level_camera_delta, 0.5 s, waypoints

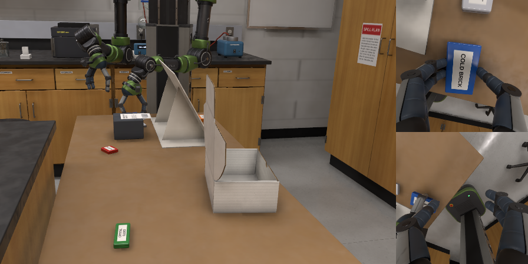R -438 333 1751, 0 100 0, -83 0 56, 87, tips 0 -53 145, 12 51 147, -12 51 146. L -279 445 1713, 7 98 -16, -90 0 -43, 53, tips 0 34 145, 12 -35 147, -12 -36 146. Base. Camera 464, 1 29 96, 100 -3 0

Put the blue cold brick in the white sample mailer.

R500500499500500500501t500500500i500500500m500500500 L500465500500500500485t500485497i500519496m500507500 B500500500
